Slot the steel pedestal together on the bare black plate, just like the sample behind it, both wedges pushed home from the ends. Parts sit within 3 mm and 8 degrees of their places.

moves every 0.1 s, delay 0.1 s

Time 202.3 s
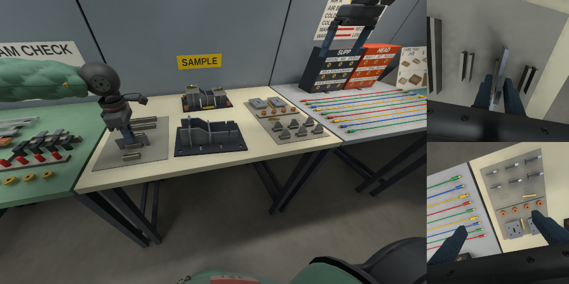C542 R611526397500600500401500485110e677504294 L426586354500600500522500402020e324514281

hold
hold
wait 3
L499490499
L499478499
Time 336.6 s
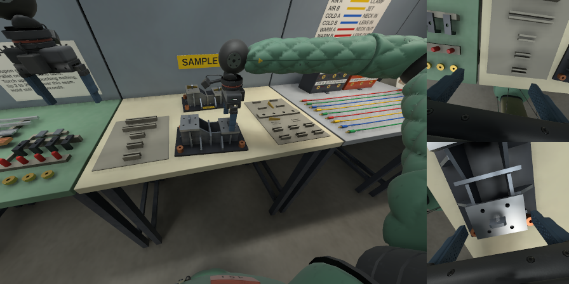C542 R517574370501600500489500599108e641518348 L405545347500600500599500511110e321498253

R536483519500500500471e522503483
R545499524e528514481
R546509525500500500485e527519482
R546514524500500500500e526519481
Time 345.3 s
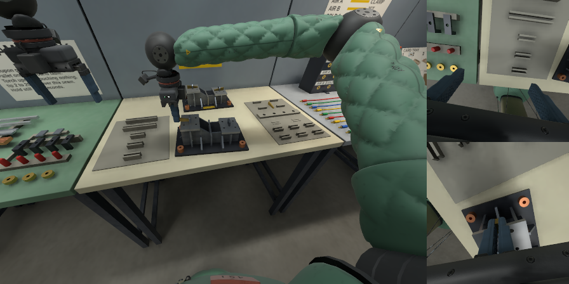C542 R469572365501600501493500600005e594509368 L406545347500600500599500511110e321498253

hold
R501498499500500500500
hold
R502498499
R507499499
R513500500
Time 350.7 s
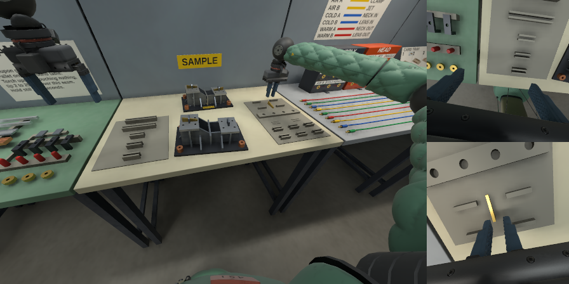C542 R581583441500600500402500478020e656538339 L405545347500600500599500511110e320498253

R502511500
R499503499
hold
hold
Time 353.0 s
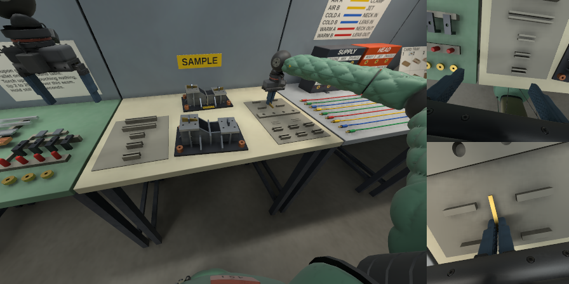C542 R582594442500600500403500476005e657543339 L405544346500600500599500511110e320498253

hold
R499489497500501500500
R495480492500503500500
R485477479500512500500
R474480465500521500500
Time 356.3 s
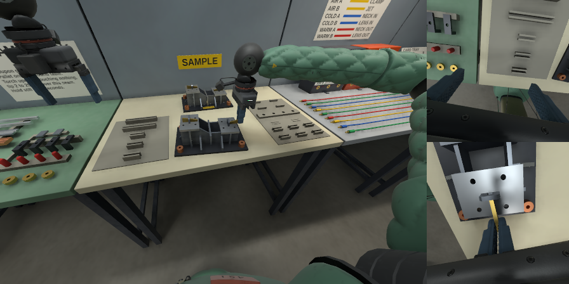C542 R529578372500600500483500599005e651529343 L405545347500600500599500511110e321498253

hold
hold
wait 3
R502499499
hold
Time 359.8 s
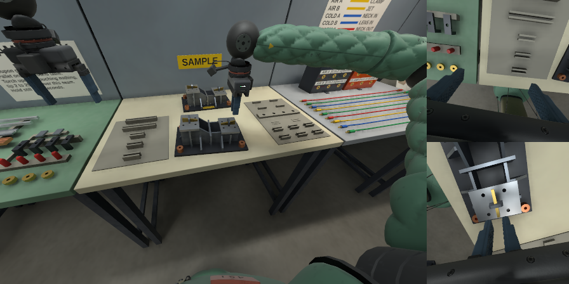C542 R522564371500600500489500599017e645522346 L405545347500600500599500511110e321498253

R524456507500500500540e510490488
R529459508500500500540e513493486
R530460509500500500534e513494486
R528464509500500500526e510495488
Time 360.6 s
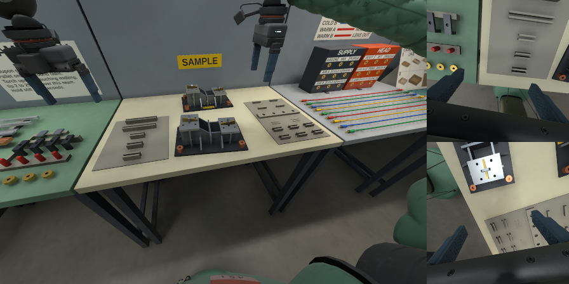C542 R541535377500600500489500599110e654514335 L405545347500600500599500511110e321498253

hold
hold
hold
hold
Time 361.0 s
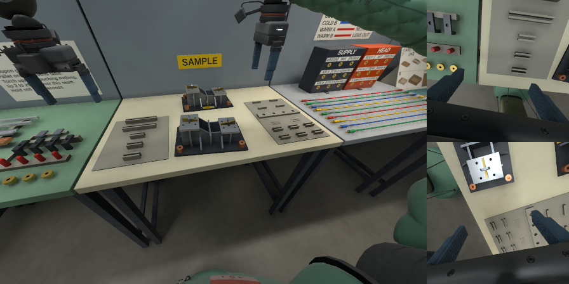C542 R541534377500600500489500599110e655513335 L405545347500600500599500511110e321498253

hold
hold
hold
hold
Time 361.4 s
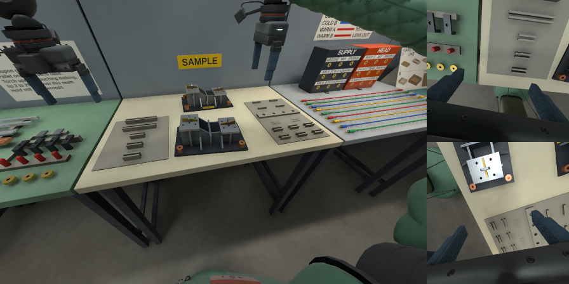C542 R541534377500600500489500599110e655513335 L405545347500600500599500511110e321498253

done
